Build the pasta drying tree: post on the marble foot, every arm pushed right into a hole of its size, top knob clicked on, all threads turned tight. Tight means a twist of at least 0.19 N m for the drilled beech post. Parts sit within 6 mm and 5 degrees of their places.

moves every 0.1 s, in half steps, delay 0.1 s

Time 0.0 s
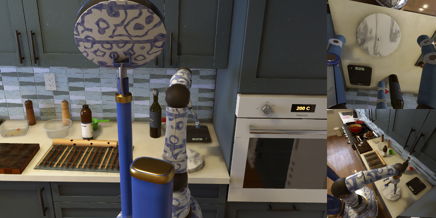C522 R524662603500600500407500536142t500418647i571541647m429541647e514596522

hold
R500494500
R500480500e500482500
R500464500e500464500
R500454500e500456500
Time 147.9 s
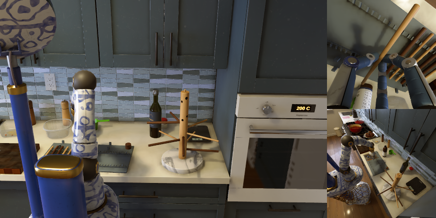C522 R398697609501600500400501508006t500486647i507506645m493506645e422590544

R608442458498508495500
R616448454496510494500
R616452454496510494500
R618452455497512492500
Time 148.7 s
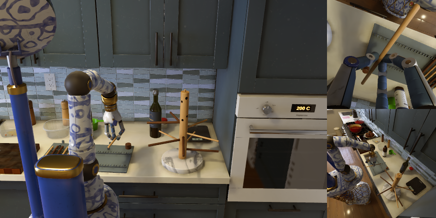C522 R447675590509600498403509523006t500486647i507506645m493506645e423584517

R620456454497512492500
R620456454495512491500
R620456454497510492500
R622458455497510492500
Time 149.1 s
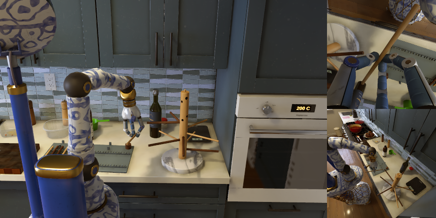C522 R473666581513599496406513530006t500486647i507506645m493506645e424584515

R623460453497510492500
R619462456499508493500
R616464459498506495500
R608470466
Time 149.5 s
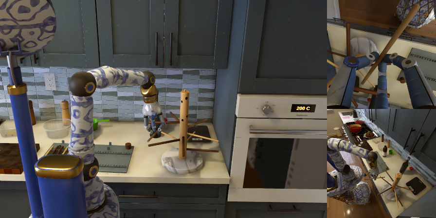C522 R501657570515599494408517536006t500486647i507506645m493506645e429584519

R588486493
R563500516
R536504518
R514502508
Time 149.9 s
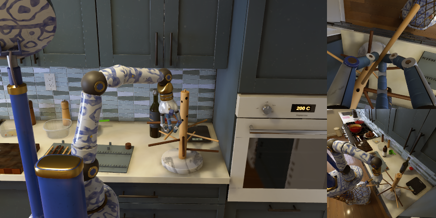C522 R512656572516599493408517536006t500486647i507506645m493506645e437586527

hold
hold
R500500500501500498500
R500500500
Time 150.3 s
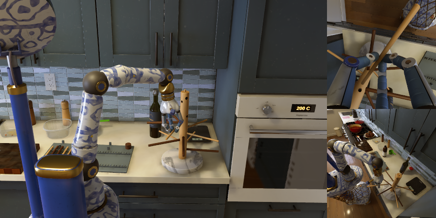C522 R512656572517598494408518536006t500486647i507506645m493506645e437586527

hold
R502500505
R504498526
R507498544
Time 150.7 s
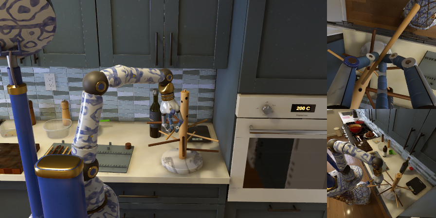C522 R513656574517598494408518536006t500486647i507506645m493506645e438587528

R507500538
R506500520
R504502511
R502504510
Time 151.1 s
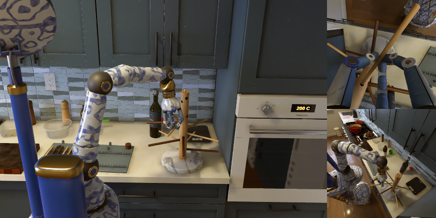C522 R514656580517598494408518536006t500486647i507506645m493506645e441588532

R503504508
R502502505
R502502505
R501504507
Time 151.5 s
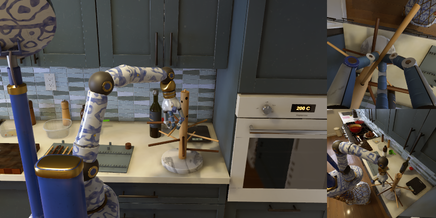C522 R514657582517598494408518536006t500486647i507506645m493506645e441588533

R501504507
R502502505
R501502503
hold
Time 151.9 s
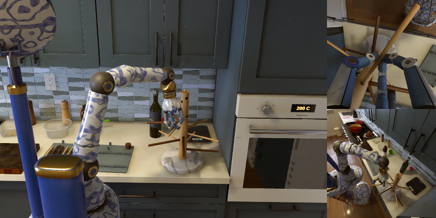C522 R515658583517598494408518536006t500486647i507506645m493506645e442589534

hold
hold
hold
R503502512505502498500t500510495i493494495m507494495
